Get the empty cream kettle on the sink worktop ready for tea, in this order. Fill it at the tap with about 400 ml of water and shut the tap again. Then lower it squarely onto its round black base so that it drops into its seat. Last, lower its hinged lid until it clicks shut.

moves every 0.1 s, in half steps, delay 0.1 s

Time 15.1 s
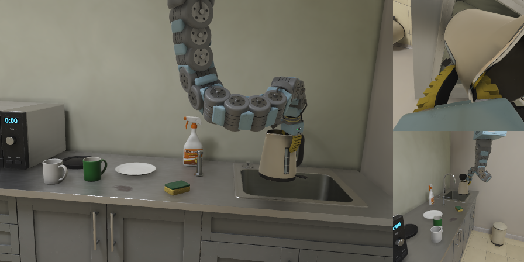C511 R606581578512597523454484587001e568530516

B553475507
B550475507
B546476507
B543478506
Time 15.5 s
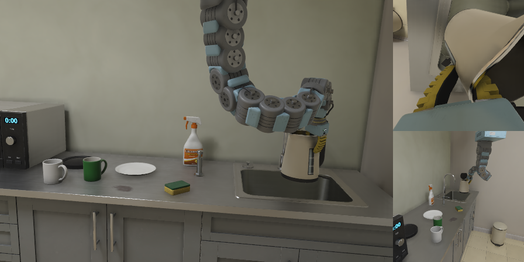C511 R631581579511597524452484586001e594530516

B540480505
B537481505
B533483505
B528485504
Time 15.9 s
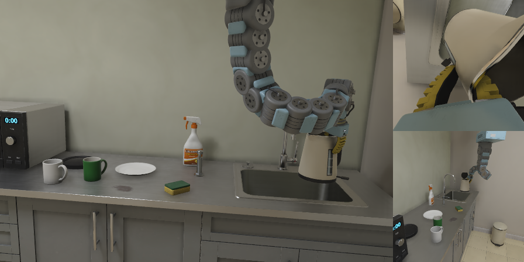C511 R650581579511597524450484585001e615530516

B524487504
B520489503
B516491502
B512494501
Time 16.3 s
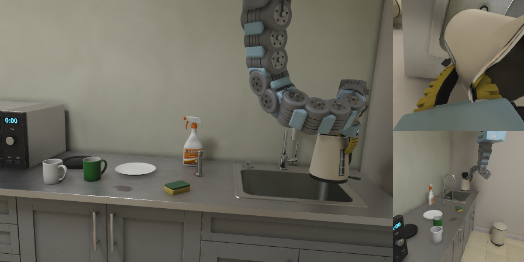C511 R662581579510597524449484585001e627530516

B508496501
hold
hold
hold
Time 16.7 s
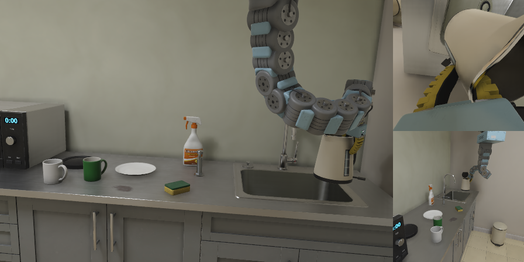C511 R666581579510597524449484585001e631530515

hold
R492498503
R483504506504498500500
R469512511504494502500
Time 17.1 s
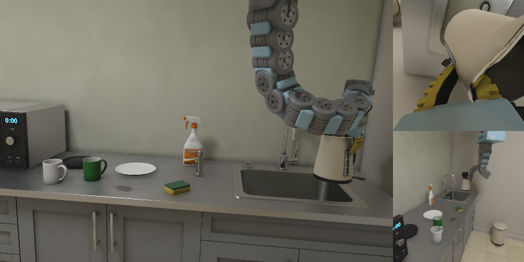C511 R665581579510597524449484585001e631531515

R459518515504492502500
R444524520504492500500
R434530523504490500500
R428538524502488504500
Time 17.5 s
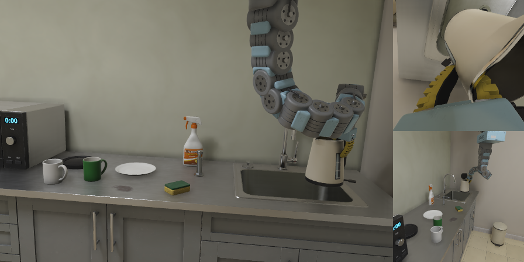C511 R657586582510596524446485583001e626534516

R432546522502490502500e471526509
R442556522504492502500e471528507
R454568519506494501500e465550510
R471576515e465562514
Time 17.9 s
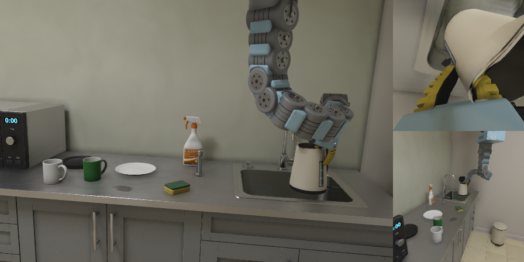C511 R641599588509597524439486578001e618540518

R483582512
R493584509
R495582511
R494578515
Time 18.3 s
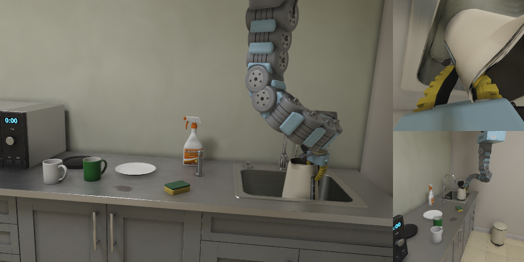C511 R636618591509596525438485577001e612552521

R495570529
R497552545
R498536559
R499518566e507514566
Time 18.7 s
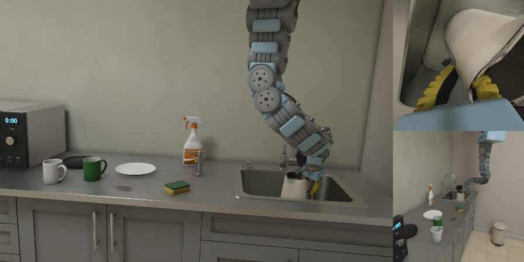C511 R635634595508597525438486577001e609562529

R499506566e509506565
R501498566504498502500e505508564
R501498560
R500506540
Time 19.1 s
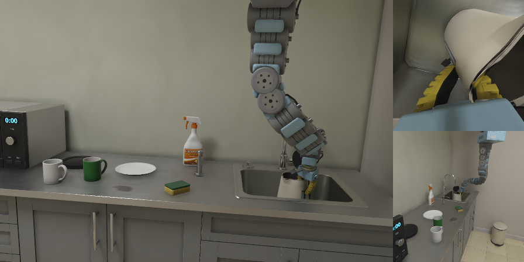C511 R635639611508597524438486577001e609564544

R502514522
R501516510
R501512508
hold
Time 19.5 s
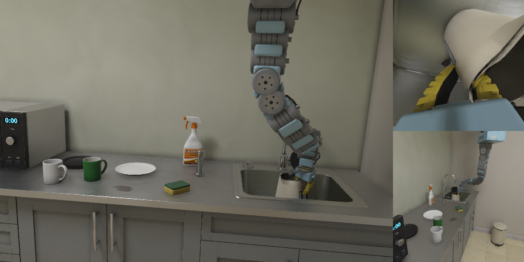C511 R634643618508597524437486577001e608566551

R502502496
hold
hold
R500506498500500498535
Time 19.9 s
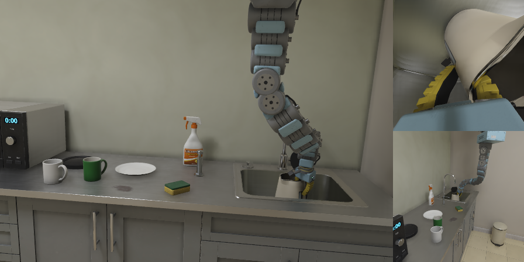C511 R635644618507597525438485577001e608566551

hold
hold
hold
R500498500
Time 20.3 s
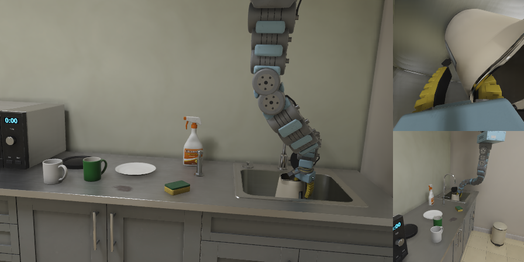C511 R635645618508597525437486577042e608566551

R498488498498502500500
R495472494
R493448491498500498500
R491426487496500496500
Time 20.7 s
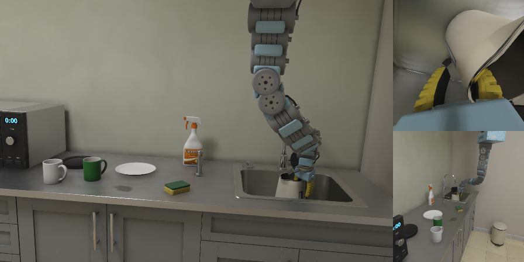C511 R634641617509597524438486577042e608565550

R492414485493498495500e514460478
R498406480495492492500e519454474
R507402471501482488500e519454458
R514404464504474485500e522450441
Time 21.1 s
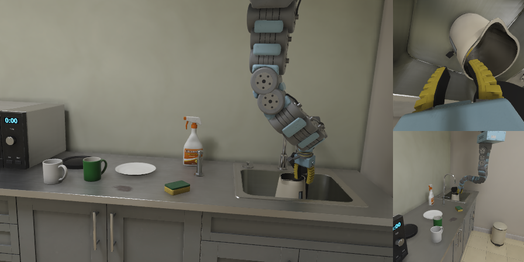C511 R632623613513597521436492576042e610557544

R518406462506470483500e521446435
R520408464506468483500e519444434
R523422475507468487500
R529434493509466489500e516472464
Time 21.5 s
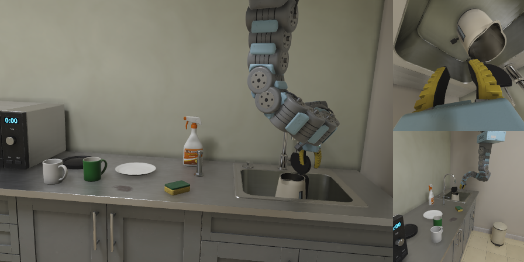C511 R636602605520594529420498560042e614546530

R534448514509464491500e517490488
R538464530508464495500
R541474544508464497500
R541476548508464497500
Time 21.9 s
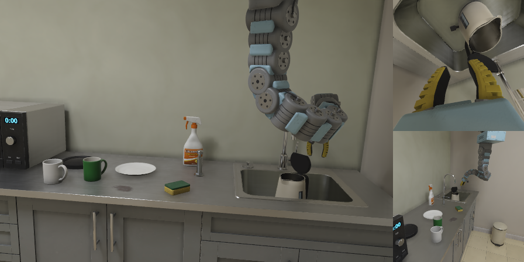C511 R643591607516590539407501537042e619541526

R539480548508464497500
R540478550508464497500
R540480550508466499500
R538482554508466499500
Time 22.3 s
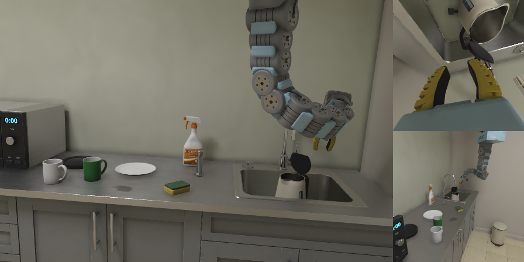C511 R652586618505588548401501510042e628539534

R526482572508466499500
R512488587508470499497
R491496600508478499500
R473504602506486499497
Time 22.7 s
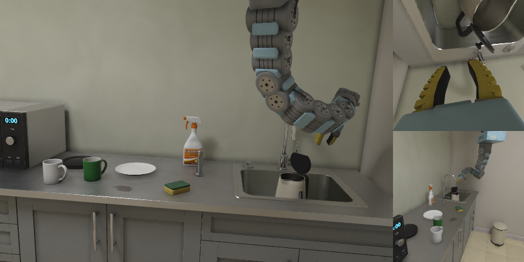C511 R658583633492584553401500485041e634539551

R465506602506490499500
R467508598504492500500
R466504594506494499500
R473504581506496499500
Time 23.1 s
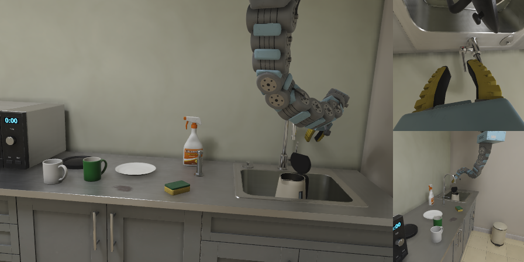C511 R651584656485582555403500474039e631539571

R478504557504498500500
R488500538502498500500
R494504517
hold
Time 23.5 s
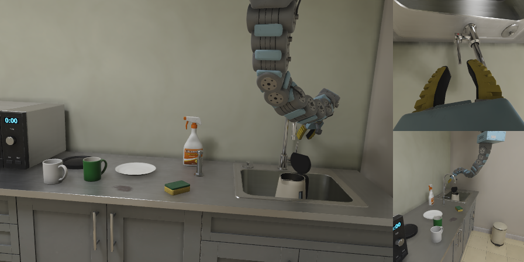C511 R647585669483580557404500471039e628538584

hold
hold
R499508506
R496520515
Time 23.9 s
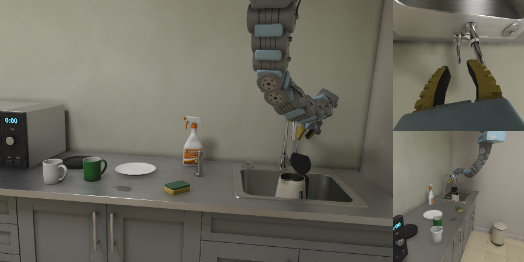C511 R646585670483580557404500471039e627538584

R491534527
R492544533
R490546537
R488544538
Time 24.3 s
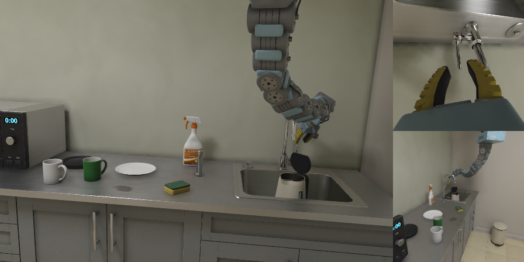C511 R645591674483580557404500471039e625540590

R491536529e482494536
R494526519
R499512510
hold
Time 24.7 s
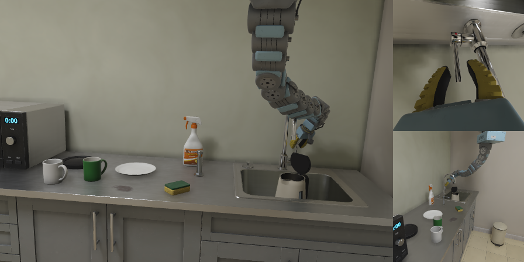C511 R642601682483580557404500471039e621539598

hold
R500498500500500500461
hold
hold
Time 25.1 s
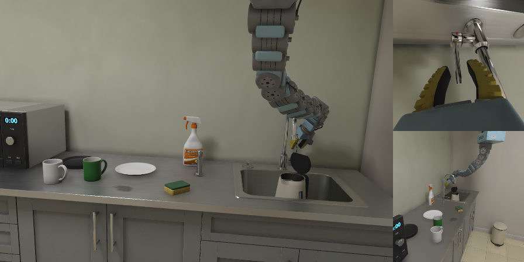C511 R642601682483580557404500471038e621539599

hold
hold
hold
hold
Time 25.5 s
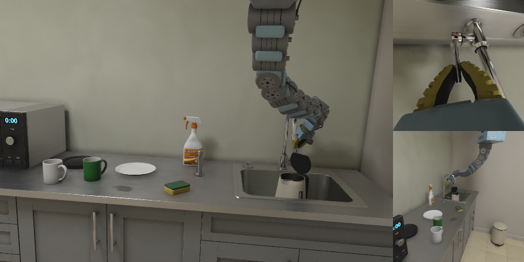C511 R642600682483580557404500471008e621539598

hold
R499502494
R498504484
R496508466
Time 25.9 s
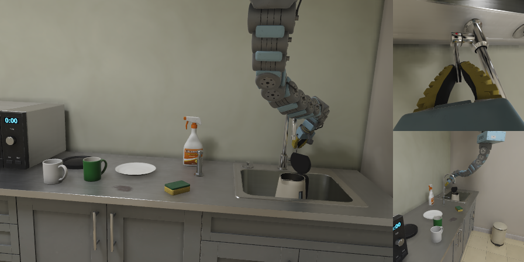C511 R642600682483580557404500471008e621539598

R495514454
R495522450
R495526454
R496524462
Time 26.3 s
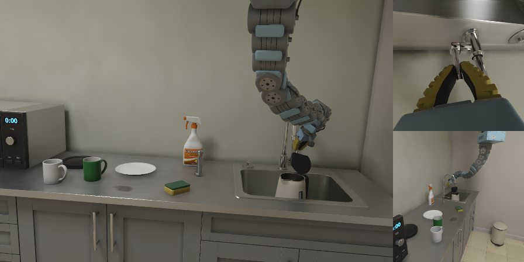C511 R642602674483580558404501471008e622545588

R497518474
R498512484
hold
hold
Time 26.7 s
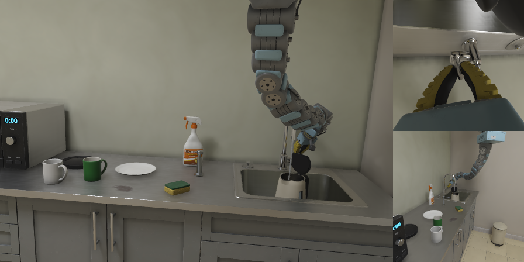C511 R641605669484580558404501471008e621548583

hold
hold
hold
hold
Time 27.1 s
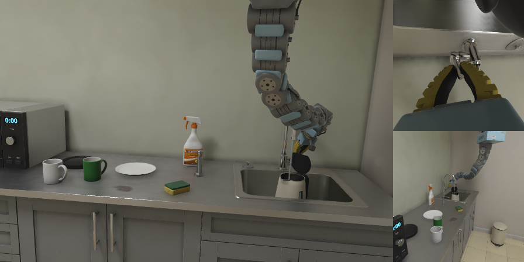C511 R641605669484580558404501471008e621548583

hold
hold
hold
hold
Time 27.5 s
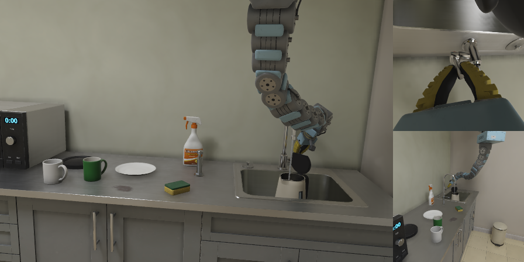C511 R641605669484580558404501471008e621548583

hold
hold
hold
hold
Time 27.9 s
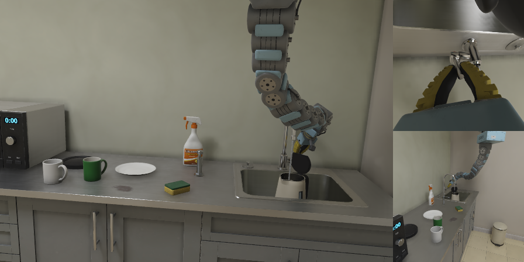C511 R641605669484580558404501471008e621548583

hold
hold
hold
hold
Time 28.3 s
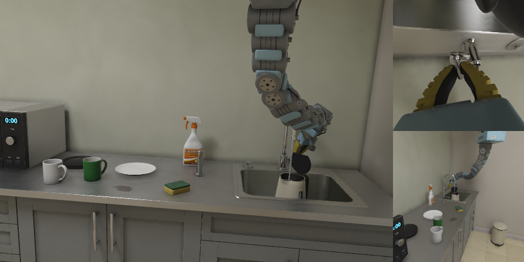C511 R641605669484580558404501471008e621548583

hold
hold
hold
hold
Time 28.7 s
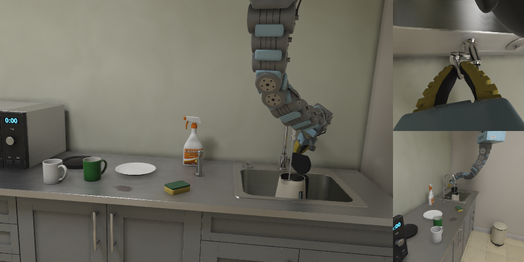C511 R641605669484580558404501471008e621548583

hold
hold
hold
hold
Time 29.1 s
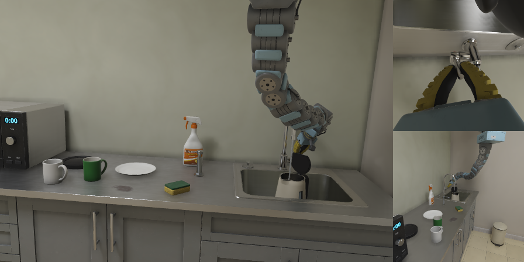C511 R641605669484580558404501471008e621548583

hold
hold
hold
hold
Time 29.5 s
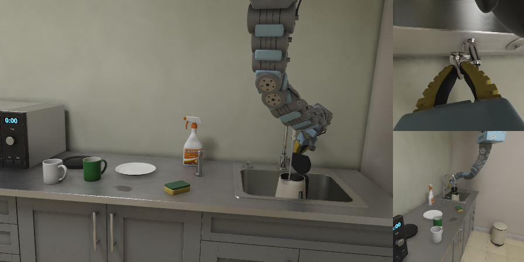C511 R641605669484580558404501471008e621548583

hold
hold
hold
hold
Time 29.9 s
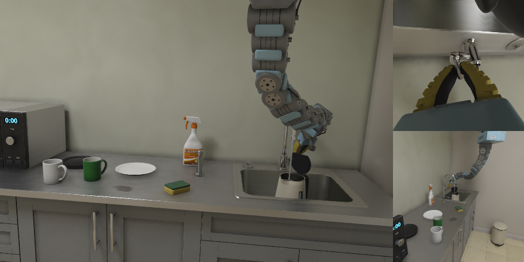C511 R641605669484580558404501471008e621548583

hold
hold
hold
hold
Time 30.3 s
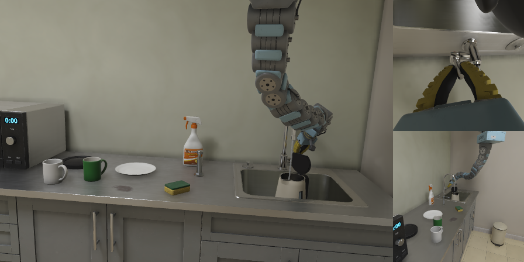C511 R641605669484580558404501471008e621548583

hold
hold
R499504492
R500500498
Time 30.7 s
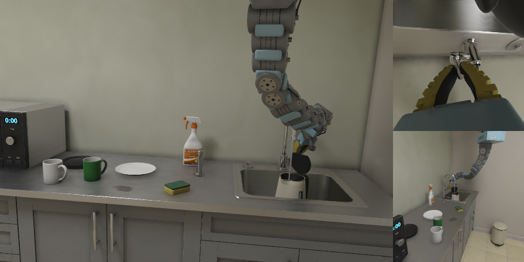C511 R641605669484580558404501471008e621548583

R501494508
R501484524
R505476542
R505480550
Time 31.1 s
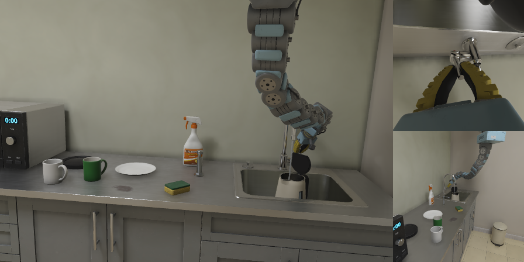C511 R641604671483580557404500472008e622546586

R505488550
R505494544
R502498536
R501502526
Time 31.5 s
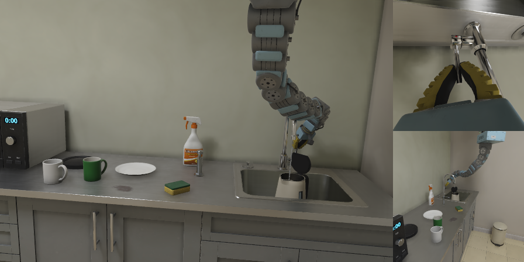C511 R643601681483580557404500471007e622540598

R501500528
hold
hold
hold
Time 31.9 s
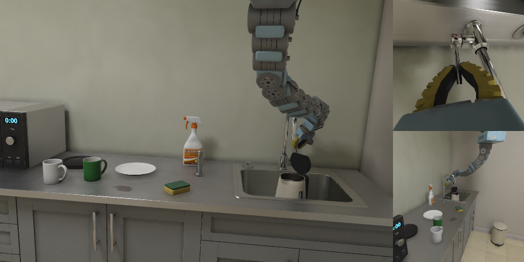C511 R642601682482581556404499471008e622538600

R502496520
R502496514506500499529
hold
hold
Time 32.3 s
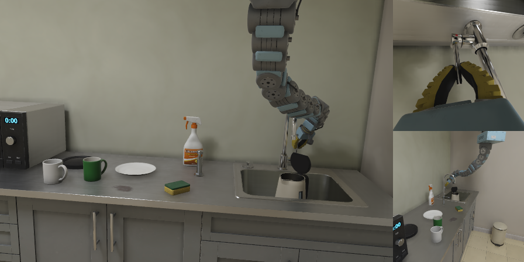C511 R642601682482580557404500471013e622539599

hold
R499500494
R501490490
R504478481
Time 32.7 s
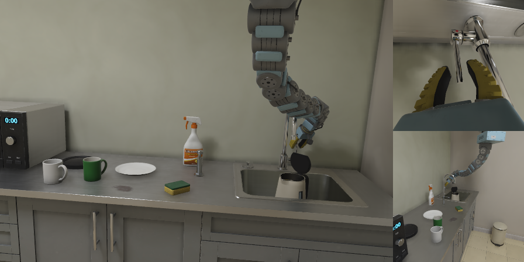C511 R643601683482580558404500471038e622539600

R511460469
R515446454500502500500
R517444438498502500500
R524448425498502500500
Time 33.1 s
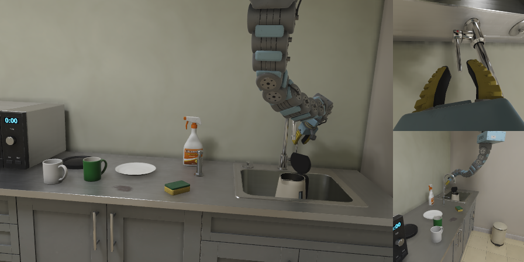C511 R644594678483580558404501472038e624540590

R529466412496502500500e533492418
R530482404494506501500e530492410
R533488402494508501500e527494413
R535494398494506501500
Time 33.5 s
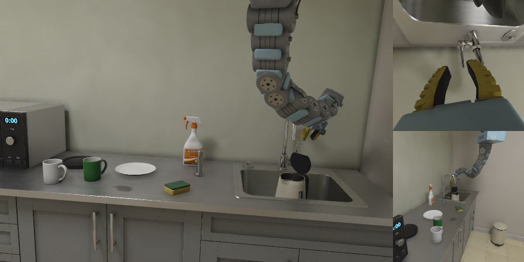C511 R650583658487582556403501476038e630538572

R535494398494508501500
R527494398494512501500
R511504400492522501500
R494508410492528501500
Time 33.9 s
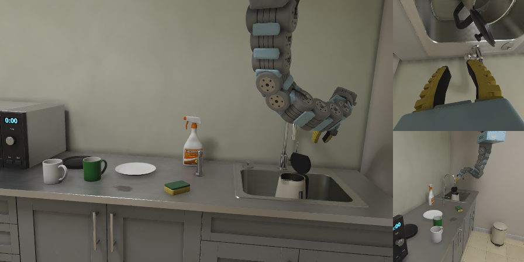C511 R656582639491584554402501482038e634538552

R476516426492532503500
R467518441492534503500e473496441
R460520450492536503500
R460520450492534503500e463510458
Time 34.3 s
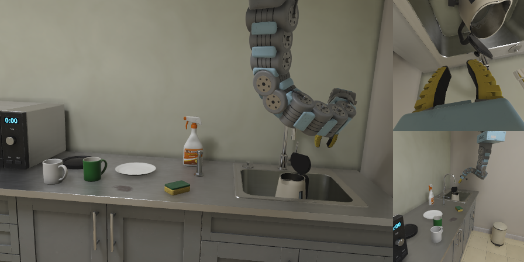C511 R653584619504587549400501507038e629538535

R460520450492534503500
R461520452494536503500
R463524460494536505500
R466532465491534507500
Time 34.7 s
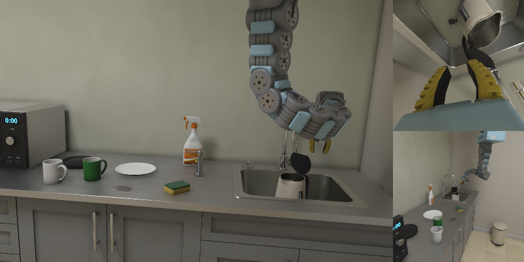C511 R645588610514589543405501530038e620540526

R470542485491532509500
R472556501491532511500
R474568519490532515500
R477574533490530517503
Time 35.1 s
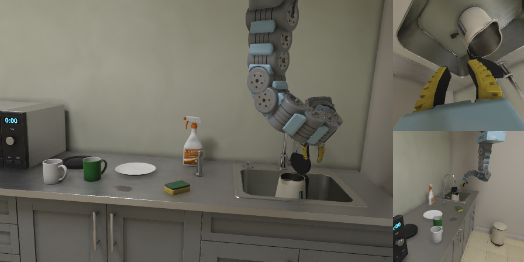C511 R637598604519593532418498557038e614546528

R480574536492528515500
R481568532494524515500
R486552524495518511500e492522541
R492530515497512506500
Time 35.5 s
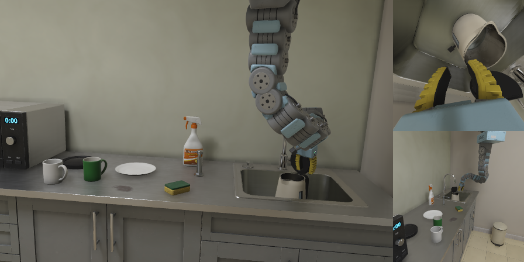C511 R632615612513597522433492573038e610555542

R495514507
hold
hold
hold
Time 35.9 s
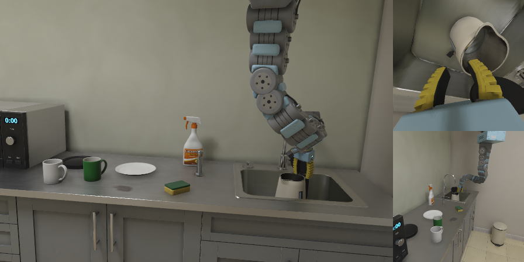C511 R631619613511597520437492577042e610557545

hold
hold
R502512504
R505526506
